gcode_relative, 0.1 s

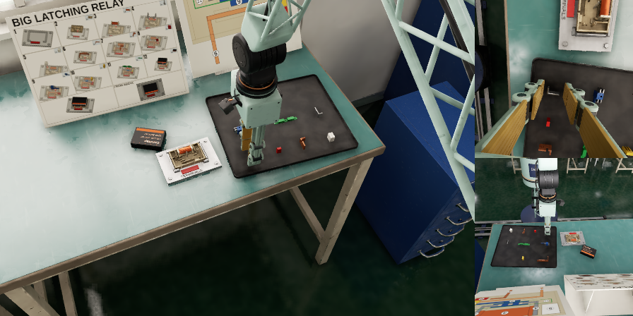R 769 70 40, 0 0 -100, 100 -8 0, 41. Camera 134 393 975, 54 -24 -81, -38 -92 2

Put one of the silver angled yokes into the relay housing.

G91 G1 X0.2 Y-0.1 Z-0.3 A0.0 B0.0 C0.0 S23.5
